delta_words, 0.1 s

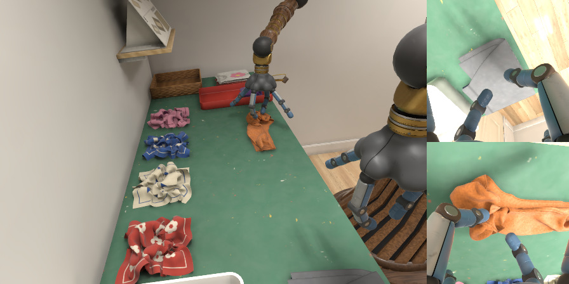R 146 576 1145, -9 99 -12, -59 -15 -80, 46, tips 0 -33 179, 146 0 157, 0 33 179, -143 0 160. L 261 405 357, 0 100 0, 95 0 31, 35, tips 0 27 179, 146 0 157, 0 -27 179, -146 0 158. Base. Camera 644, -5 52 85, 99 10 0

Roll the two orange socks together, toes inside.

R away 3 ccw 1 open 8t500494500i500500501m500505500r496500496 L right 0 open 1t500500500i500500500m500500500r500500500 B500500500
